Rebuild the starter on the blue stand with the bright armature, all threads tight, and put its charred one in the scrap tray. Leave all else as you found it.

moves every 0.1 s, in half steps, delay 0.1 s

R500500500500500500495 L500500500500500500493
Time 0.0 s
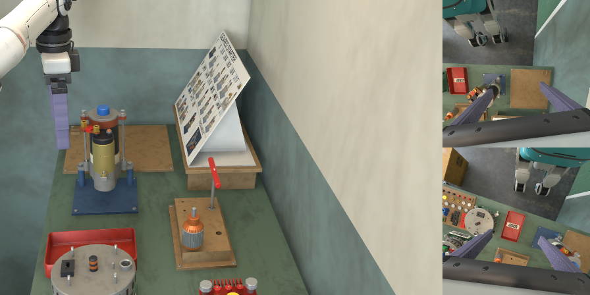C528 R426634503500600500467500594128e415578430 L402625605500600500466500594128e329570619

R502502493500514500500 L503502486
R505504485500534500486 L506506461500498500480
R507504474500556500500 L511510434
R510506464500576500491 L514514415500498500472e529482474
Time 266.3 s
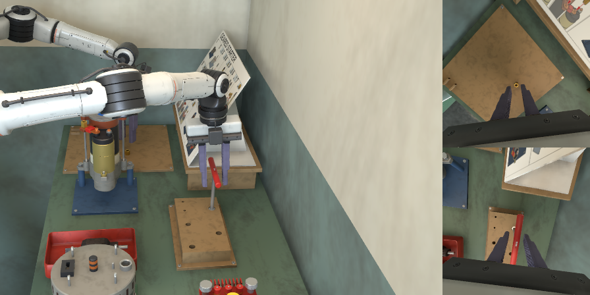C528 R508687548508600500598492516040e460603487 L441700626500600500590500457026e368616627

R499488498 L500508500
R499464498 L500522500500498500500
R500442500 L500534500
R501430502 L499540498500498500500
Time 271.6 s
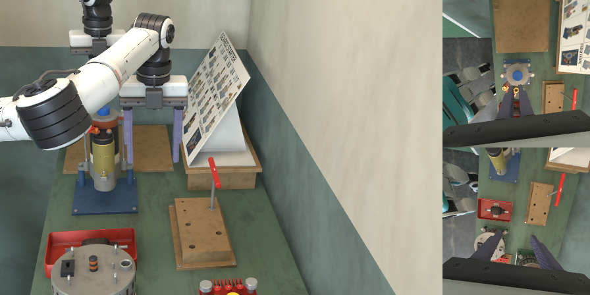C528 R474644497500600500599500516080e447588428 L434644564500600500595500531013e372579609

L497538458497482499500
L500544483
L500538496500498500500
L499522498
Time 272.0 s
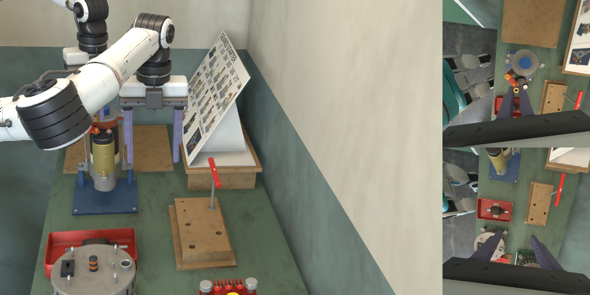C528 R474644497500600500599500516080e447588428 L433651556500600499591500542013e376579605

hold
hold
hold
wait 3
L503500501
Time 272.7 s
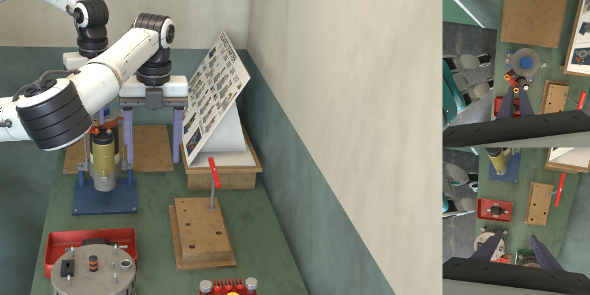C528 R474644497500600500599500516080e447588428 L433653556500600500591500542013e377580605

L503504501
L500510500
L500512500
L500510500
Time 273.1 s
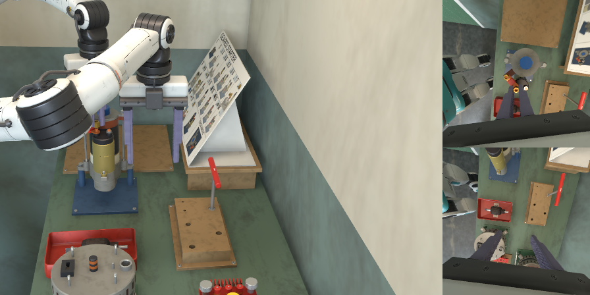C528 R474644497500600500599500516080e447588428 L433655556500600500591500542013e377581605

L500510500
L500510500
hold
hold
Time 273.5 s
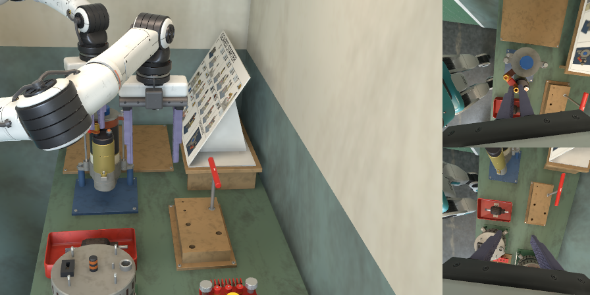C528 R474644497500600500599500516080e447588428 L433656556500600500591500542013e377582605

hold
L501504502500548500500
L501504502500596500500
L501504502500614500500
L501504502500614500500
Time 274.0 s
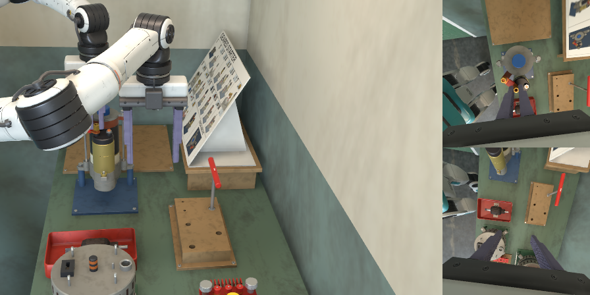C528 R474644497500600500599500516080e447588428 L433656556500600500600500508013e378584606

L501504502500616500500
L501504502500616500500
L501504502500616500500
L501504502500616500500
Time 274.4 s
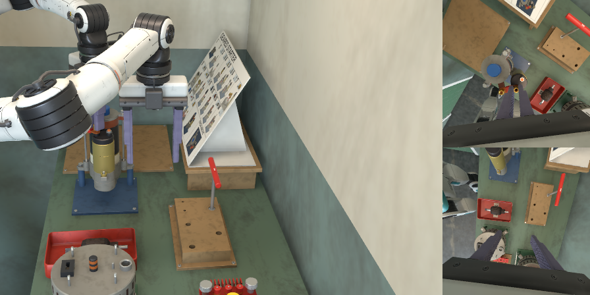C528 R474644497500600500599500516080e447588428 L433656556500600500571500430013e379589607

L501504502500614500500
L501504502498614501500
L501504502498616501500
L501504502500616500500
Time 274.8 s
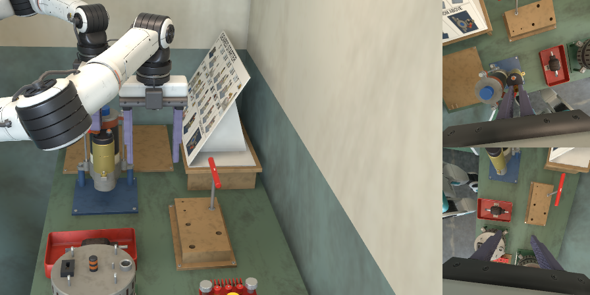C528 R474644497500600500599500516080e447588428 L433656556500600500493500400013e380593608

L503504501500616500500
L503504501500616500500
L500504500500616500500
L500504500500616500500
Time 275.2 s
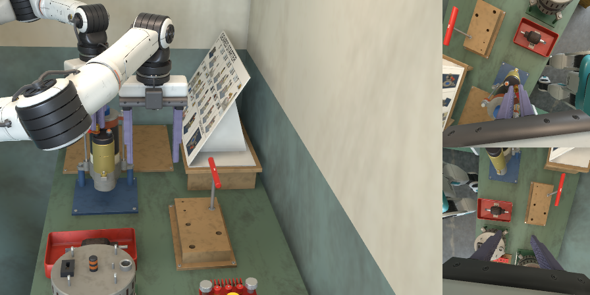C528 R474644497500600500599500516080e447588428 L433656556500600500419500441013e381597609

L500504500500616500500
L500504500498614501500
L500504500500614500500
L500504500500616500500
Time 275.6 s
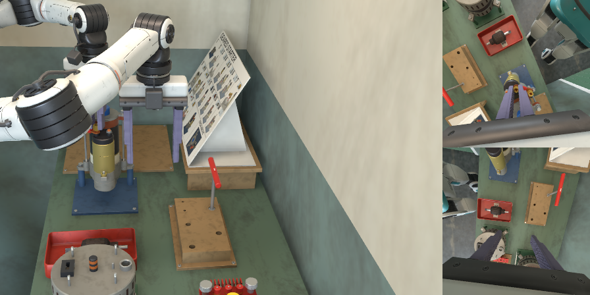C528 R474644497500600500599500516080e447588428 L433656556500600500403500523013e381600609

L500504500500616500500
L500504500500616500500
L500504500500616500500
L500504500500616500500
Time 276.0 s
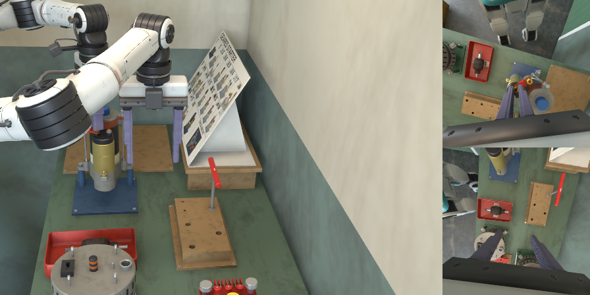C528 R474644497500600500599500516080e447588428 L433656556500600500454500589013e382602609

L500504500500616500500
L500504500500608500500
L501500502500568500500
L501496502
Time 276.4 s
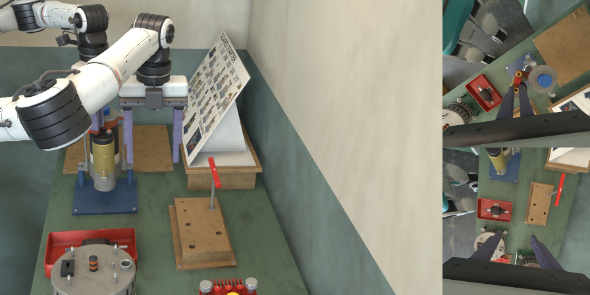C528 R474644497500600500599500516080e447588428 L433656556500600500536500593013e382604609

L501496502500504500500
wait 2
L501498502
L501500502500500500510
L501502502
hold
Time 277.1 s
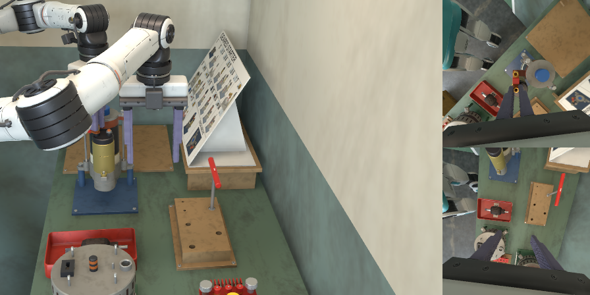C528 R474644497500600500599500516080e447588428 L433656556500600500546500589013e382604609

hold
hold
hold
L499500498500492500500
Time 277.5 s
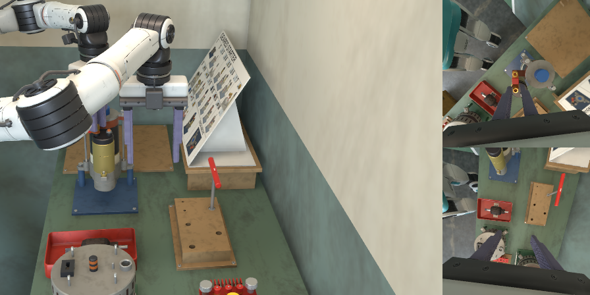C528 R474644497500600500599500516080e447588428 L434657556500600500546500589023e382604609

L499500498500452500500
L500500500500410500500e498488501
L500500500500390500500
L500500500500386500500
